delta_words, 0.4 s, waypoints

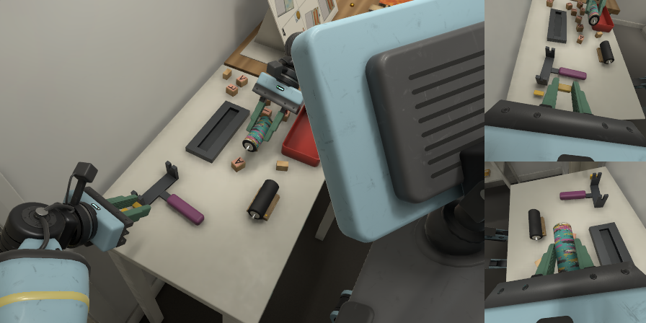R 68 612 561, -43 68 -59, -86 -11 50, 35. L -170 596 348, 47 63 62, 80 0 -60, 25. Base. Camera 705, 4 79 61, 100 -5 0

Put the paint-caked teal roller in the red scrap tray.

R right 146 down 2 away 69 tipnear 3 ccw 5 tipright 5 close 34 L up 1 close 25 B500500500
